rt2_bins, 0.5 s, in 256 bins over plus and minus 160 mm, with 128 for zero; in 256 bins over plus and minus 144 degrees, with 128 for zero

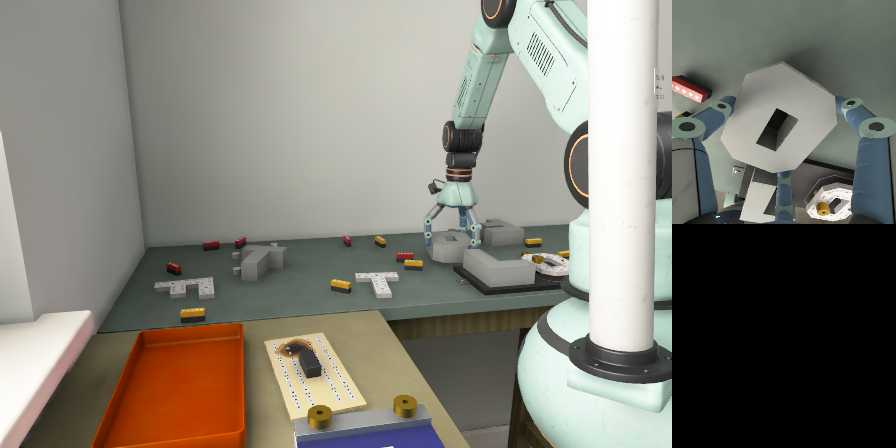R 407 -291 48, 0 0 -100, -70 -72 0, 112, tips 0 -64 147, 55 32 148, -55 32 147. Base. Camera -205 687 381, 70 -66 -25, -69 -73 0

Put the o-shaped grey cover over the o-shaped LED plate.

0 92 118 177 128 128 130 81 128 129 128 128 128 128 127 127 128 128 128 128
